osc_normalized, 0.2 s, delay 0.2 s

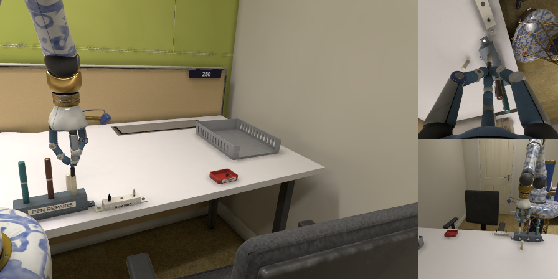R 472 -2 145, 3 -1 -100, -91 41 -3, 3, tips 0 -9 146, 9 5 147, -9 5 147. Base. Camera -268 -325 495, 94 -4 -34, -1 -100 9

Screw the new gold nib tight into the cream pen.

[0.000, 0.001, -0.003, 0.025, -0.013, -0.541, 1.00, 0.000, -0.009, 0.005, 0.013, 0.006, 0.012, -0.019, 0.013, 0.012, 0.000, 0.000, 0.000]
